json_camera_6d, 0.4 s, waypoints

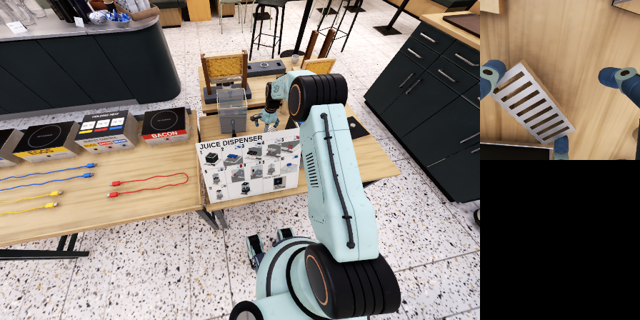R 141 -173 906, -4 48 87, 16 -86 48, 106, tips 0 -68 146, 45 26 146, -53 33 146. Base. Camera 739, 0 -51 -86
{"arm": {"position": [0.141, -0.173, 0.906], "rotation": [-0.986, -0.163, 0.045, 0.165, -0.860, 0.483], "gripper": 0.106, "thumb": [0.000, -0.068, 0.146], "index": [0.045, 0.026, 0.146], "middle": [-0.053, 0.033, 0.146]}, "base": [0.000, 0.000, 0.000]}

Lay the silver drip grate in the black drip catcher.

{"arm": {"position": [0.151, -0.180, 0.875], "rotation": [-0.997, -0.081, 0.000, 0.071, -0.871, 0.485], "gripper": 0.092, "thumb": [0.000, -0.062, 0.147], "index": [0.047, 0.026, 0.146], "middle": [-0.049, 0.027, 0.146]}, "base": [0.000, 0.000, 0.000]}
